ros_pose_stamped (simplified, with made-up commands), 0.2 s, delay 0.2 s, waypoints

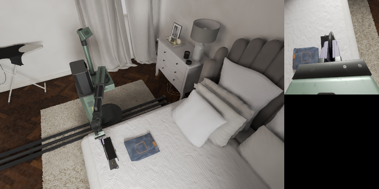R -189 -829 432, 0 -81 -59, -100 0 0, 9. Base. Camera -146 -1575 1756, 29 62 -73, 91 -42 0
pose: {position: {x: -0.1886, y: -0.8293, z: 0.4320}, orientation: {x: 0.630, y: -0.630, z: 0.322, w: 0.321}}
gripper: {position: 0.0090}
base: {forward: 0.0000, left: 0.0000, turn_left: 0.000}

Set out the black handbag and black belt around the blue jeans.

pose: {position: {x: -0.1886, y: -0.8293, z: 0.3920}, orientation: {x: 0.629, y: -0.628, z: 0.324, w: 0.325}}
gripper: {position: 0.0000}
base: {forward: -0.0001, left: 0.0000, turn_left: 0.000}
